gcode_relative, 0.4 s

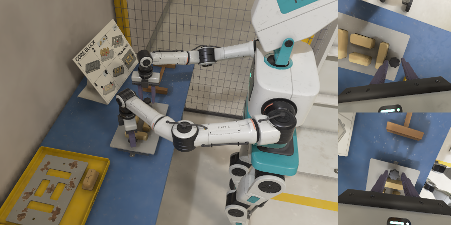R 607 -87 907, 0 0 -100, -99 -13 0, 48. L 605 173 907, 0 0 -100, -44 90 0, 48. Base. Camera 267 928 1942, 15 -67 -73, -98 -22 0

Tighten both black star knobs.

T1 G91 G1 X0.0 Y0.0 Z0.0 A-0.1 B-0.1 C47.4 S48.4
T2 G91 G1 X0.0 Y0.0 Z0.0 A0.1 B0.0 C47.4 S48.4
